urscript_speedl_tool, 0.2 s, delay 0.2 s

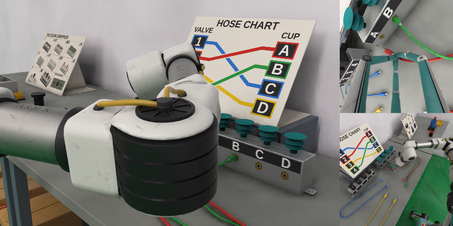R 56 363 831, 33 80 50, -43 60 -68, 0, tips 0 -2 196, 7 -1 200, -5 0 200. Base. Camera 1230, 0 29 96, 100 -1 0

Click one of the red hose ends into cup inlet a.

speedl(in_tool([-0.002, -0.006, 0.009, -0.01, 0.19, 0.26]), a=5)
rq_move(141)
set_thumb([0.000, 0.000, 0.000])
set_index([0.000, 0.000, 0.000])
set_middle([0.000, 0.000, 0.000])
set_base([0.000, 0.000, 0.00])
